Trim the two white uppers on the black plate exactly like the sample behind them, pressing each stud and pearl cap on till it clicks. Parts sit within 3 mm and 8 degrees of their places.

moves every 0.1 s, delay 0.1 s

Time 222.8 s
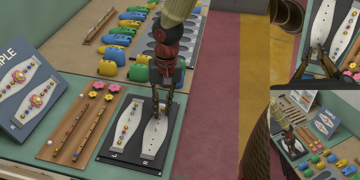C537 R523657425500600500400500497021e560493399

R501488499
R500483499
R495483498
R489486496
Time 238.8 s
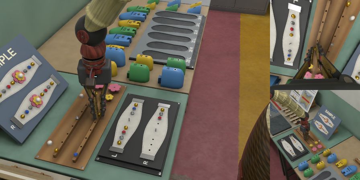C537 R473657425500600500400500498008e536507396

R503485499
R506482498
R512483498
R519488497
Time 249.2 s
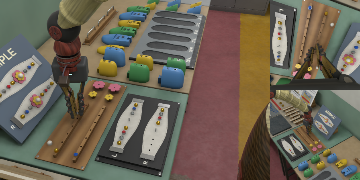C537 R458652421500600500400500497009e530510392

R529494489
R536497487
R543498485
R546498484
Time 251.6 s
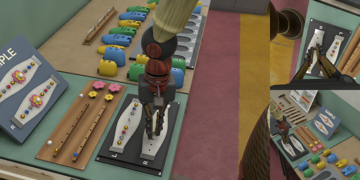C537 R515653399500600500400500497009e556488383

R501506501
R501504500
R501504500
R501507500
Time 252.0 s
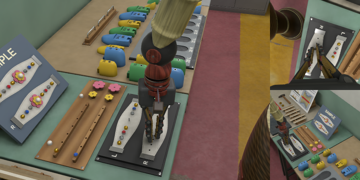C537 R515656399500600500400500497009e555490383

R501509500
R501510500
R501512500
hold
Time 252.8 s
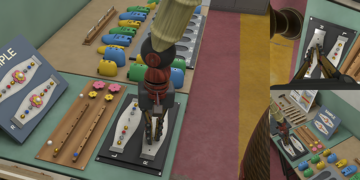C537 R515658399500600500400500497009e553492384

R502502500
R502499500
R502497500
R502496500
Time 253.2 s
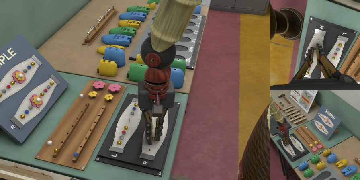C537 R515658399500600500400500497009e553492384

hold
hold
R501496500500500500512
hold
hold
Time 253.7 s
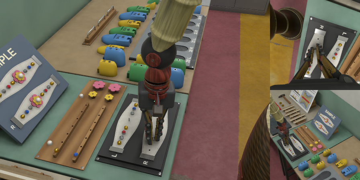C537 R515658399500600500400500497009e554491384

hold
hold
hold
R501499501
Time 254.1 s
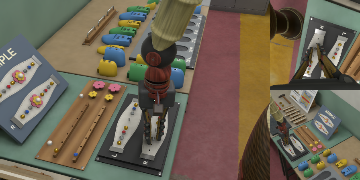C537 R515657399500600500400500497021e554491383

hold
R501497500
R501493500
R500488500
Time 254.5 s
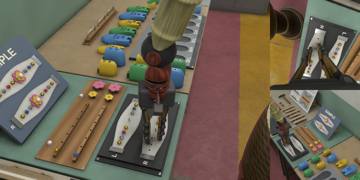C537 R515657399500600500400500497021e554491384

R500483500
R495483498
R488486496
R478491494
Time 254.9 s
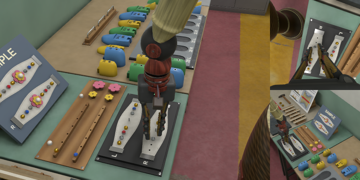C537 R514651399500600500400500497021e557487382

R469496492
R461499489
R453498486
R448497485
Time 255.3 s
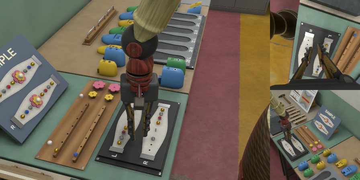C537 R499650395501600500400501497021e549490378

R447498485
R448499485
R451500486
R457502488
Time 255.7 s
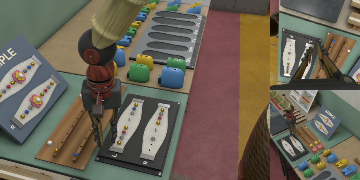C537 R479650389501600500400501497021e541496376

R464504491
R475504493
R484503496
R493501498
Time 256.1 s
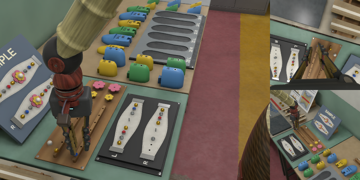C537 R463652385501600500400501497021e532503373

hold
hold
hold
hold
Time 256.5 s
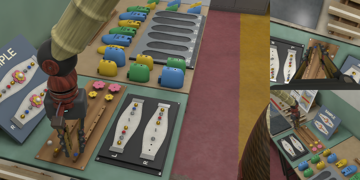C537 R461652384500600500400500497021e531504373

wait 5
R501499501
hold
hold
hold
hold
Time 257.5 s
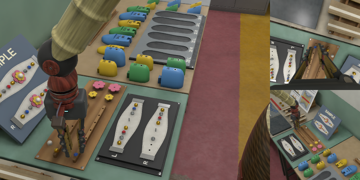C537 R461653385500600500400500497021e531504373

R502498501
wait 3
R501502500
R500506500
R500509500
R500507501
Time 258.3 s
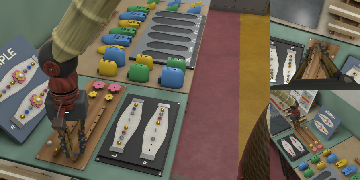C537 R461654384500600500400500497021e530505373

R501505501
hold
R502500500
R501499500500500500479
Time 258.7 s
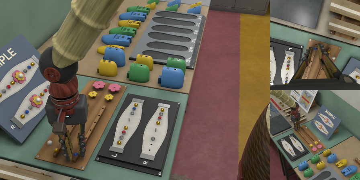C537 R461657385500600500400500497021e529507373

hold
hold
R501498501
hold
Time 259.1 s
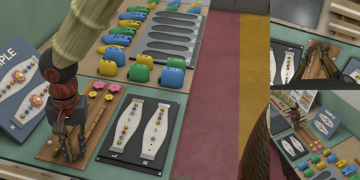C537 R461657384501600500400501497021e529507373

hold
hold
hold
hold
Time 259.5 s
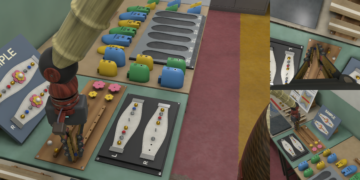C537 R461657384501600500400501497010e529507373

hold
hold
hold
R501494501
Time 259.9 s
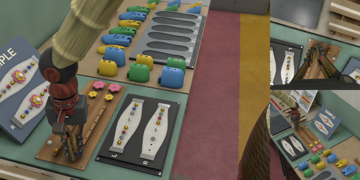C537 R461657384501600500400501497009e529507373

R502490501
R504485501
R507482501
R513483503
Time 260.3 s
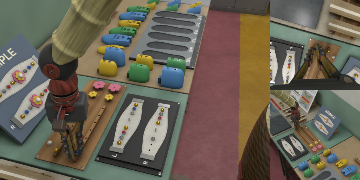C537 R461653385500600500400500497009e532503373

R521488504
R531493507
R538496508
R546499510
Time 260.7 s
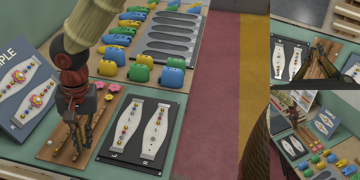C537 R471649386500600500400500497009e539497374

R550499510
R551499510
R550499510
R549500510
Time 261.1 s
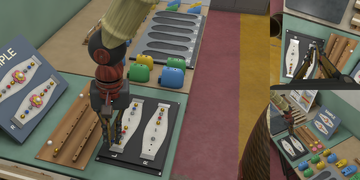C537 R491649390500600500400500497009e549491376

R545501509e515491507
R539503508
R530503506
R521503504
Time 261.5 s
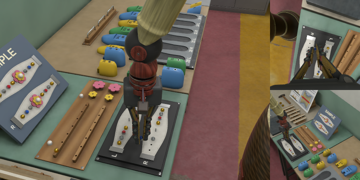C537 R507650393500600500400500497009e555487378

R513501503500500500500
hold
R503499501
hold
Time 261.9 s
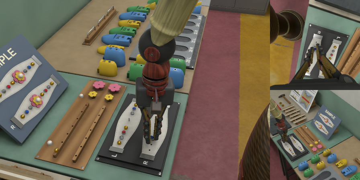C537 R513651394500600500400500497009e557487379

hold
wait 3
R501503500
R501507499
R501508499
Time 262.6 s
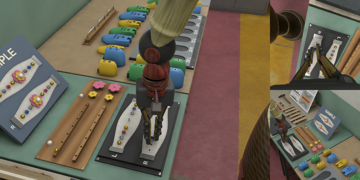C537 R514653394500600500400500497009e555488380

R500506500
R501505500
R501505500
R501506501
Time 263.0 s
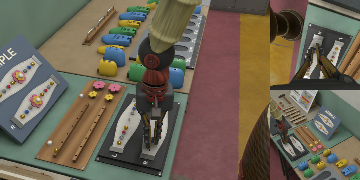C537 R513656394500600500400500497009e554490380

R501509500
R501510500
R501512500
R501513500
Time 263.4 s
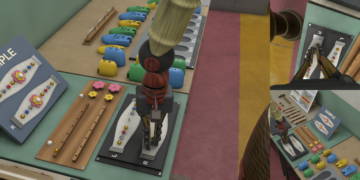C537 R513658394500600500400500497009e552491381

hold
hold
R501508500
R501504500
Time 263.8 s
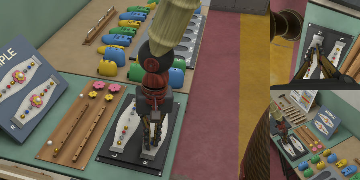C537 R513658394500600500400500497009e551492381

R501501500
R501499500
R501497500
R501496500
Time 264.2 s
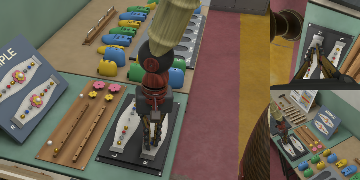C537 R513658394500600500400500497009e552491381

hold
hold
R501495500500500501512
hold
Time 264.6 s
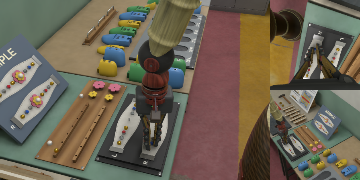C537 R513658394500600500400500497009e552491381

hold
hold
hold
hold
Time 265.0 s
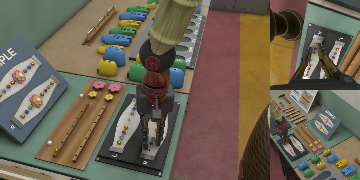C537 R513657394500600500400500497021e553490381

R501498500
R501494500
R501488500
R500483500
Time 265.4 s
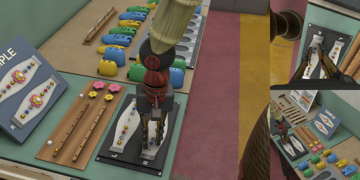C537 R513656394500600500400500497021e554490380

R495483500
R488486499
R478491498
R468495497
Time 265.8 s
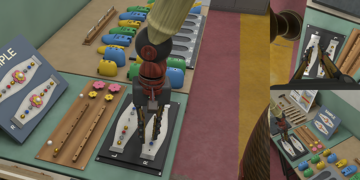C537 R508649393499600500400499498021e555487378

R459498497
R452499496
R447498495
R446498495
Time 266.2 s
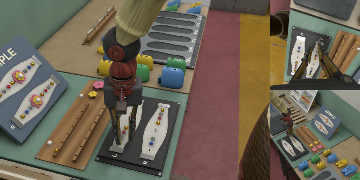C537 R491649392500600500400500498021e548491378

R446498495
R446498496
R447498496
R449500496
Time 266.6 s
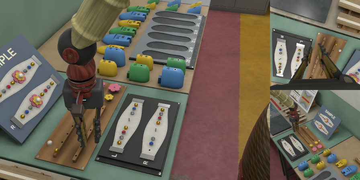C537 R468649390501600500400501497021e537498376

R456502496
R465504497
R475504498
R484503500
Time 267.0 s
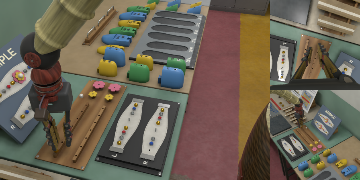C537 R450651389501600500400501497021e527508375

R492501500
hold
hold
hold
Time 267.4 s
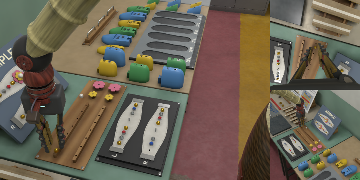C537 R447653388500600500400500498021e524511375

hold
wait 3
R501502501
R501507502
R501509502
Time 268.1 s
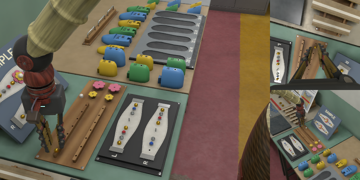C537 R447653389500600500400500497021e524512375

R500508501
R501505500
R502503500
hold
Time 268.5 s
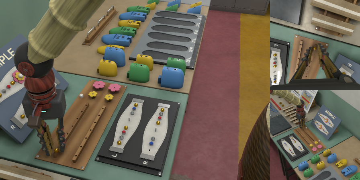C537 R446657389500600500400500498021e523514376

hold
R501498501500501500479
hold
hold
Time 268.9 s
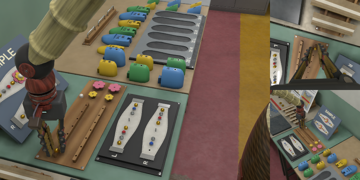C537 R446657389500600500400500498021e523514376

hold
hold
hold
hold
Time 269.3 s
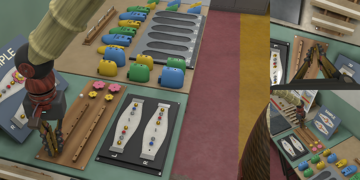C537 R446657389500600500400500498009e523514376

hold
hold
hold
R501494501
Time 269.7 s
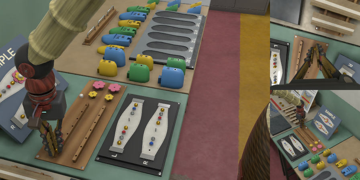C537 R446657389500600500400500498008e523514376

R502490501
R503485501
R507483500
R514484500499500500500
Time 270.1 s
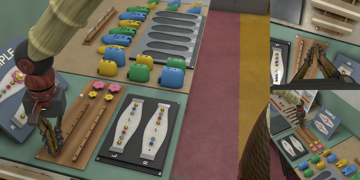C537 R447654389500600500400500498008e524512375

R522488501
R532493502
R540496502
R548499501499500499500
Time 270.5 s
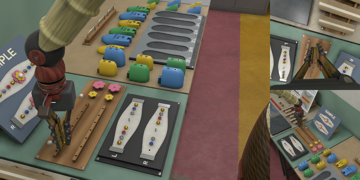C537 R457650389499600499400499498008e532503376

R551498501
R553498502499500500500
R554499502499500500500
R554499502
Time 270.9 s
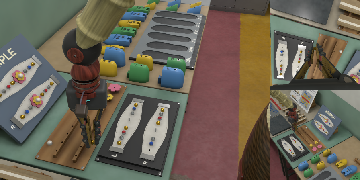C537 R478649389499600498400499498008e543494376

R552499501499500499500
R550500501
R547501501499500499500
R540502502
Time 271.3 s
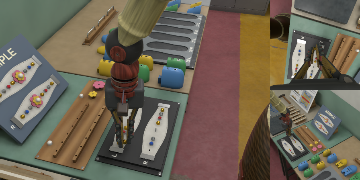C537 R499650389499600497400499498008e553488377

R532502501
R521502501
R513501501
R507500501499500500500
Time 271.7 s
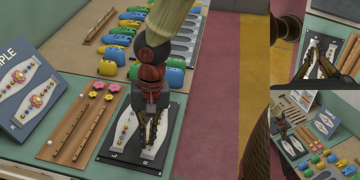C537 R510651389499600496400499498008e556487378

hold
hold
hold
hold
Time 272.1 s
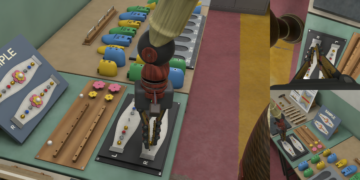C537 R512651389499600496400499498008e557487378

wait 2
R500503500
R500508500
R501509499
R501506500
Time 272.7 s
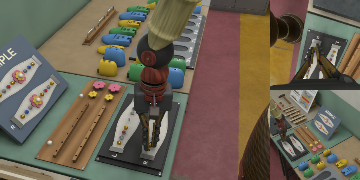C537 R512654389499600495400499498008e555488379

R501504500
R501504500
R501506500
R501509501
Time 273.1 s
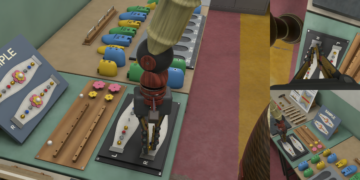C537 R512656389499600496400499498008e553490379

R501511501
R501512500
hold
hold
